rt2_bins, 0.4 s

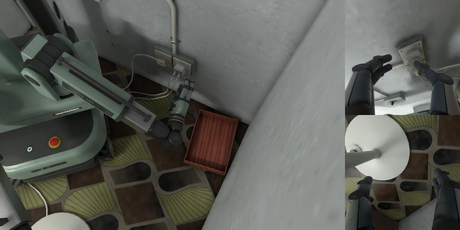R 627 31 224, 0 0 -100, 0 100 0, 126, tips 0 -75 146, 12 74 147, -12 74 147. L 142 611 329, -88 47 0, -20 -39 -90, 45, tips 0 31 145, 12 -30 146, -12 -30 146. Camera 679 419 1277, -40 10 -91, 29 96 -2

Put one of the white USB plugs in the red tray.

0 128 128 110 128 128 128 0 128 128 128 128 128 128 128 128 128 128 128 110 128 128 128 164 128 128 128 128 128 128 128 128 128
